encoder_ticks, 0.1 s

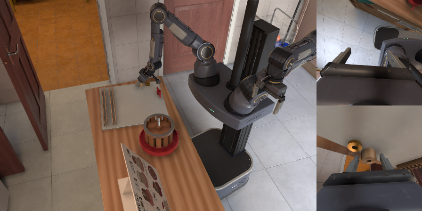R joints 17 41 -18 126 -134 32 -15, 360 -445 33, 22 -48 -85, 90 43 0, 63. L joints -4 -33 -10 110 -25 100 -9, 180 359 404, 0 0 -100, 0 -100 0, 110. Torso joints 531. Base. Camera 1014 874 1233, -37 -62 -69, -85 52 0
2240,2510,1840,3476,528,2407,1881,63,2006,1669,1939,3304,1759,3182,1940,110,531,0,0,2048

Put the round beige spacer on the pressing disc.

2241,2508,1839,3476,528,2406,1879,23,2006,1669,1939,3304,1759,3182,1940,110,531,0,0,2048
